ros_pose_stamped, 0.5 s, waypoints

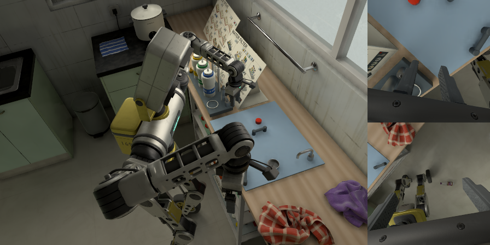R 368 -270 479, 0 0 -100, 0 -100 0, 110. L 278 393 156, 0 0 -100, -40 -92 0, 36. Base. Camera 412 -639 1158, -26 63 -74, 96 26 -12
right_pose: {position: {x: 0.3681, y: -0.2695, z: 0.4792}, orientation: {x: 1.000, y: 0.000, z: 0.001, w: 0.000}}
right_gripper: {position: 0.1100}
left_pose: {position: {x: 0.2784, y: 0.3926, z: 0.1564}, orientation: {x: -0.979, y: 0.206, z: 0.001, w: 0.000}}
left_gripper: {position: 0.0355}
base: {forward: 0.0000, left: 0.0000, turn_left: 0.000}

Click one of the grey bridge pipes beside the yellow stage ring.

right_pose: {position: {x: 0.3681, y: -0.2696, z: 0.4791}, orientation: {x: 1.000, y: 0.000, z: 0.000, w: 0.000}}
left_pose: {position: {x: 0.2693, y: 0.2463, z: 0.0705}, orientation: {x: -0.962, y: 0.274, z: -0.003, w: 0.000}}
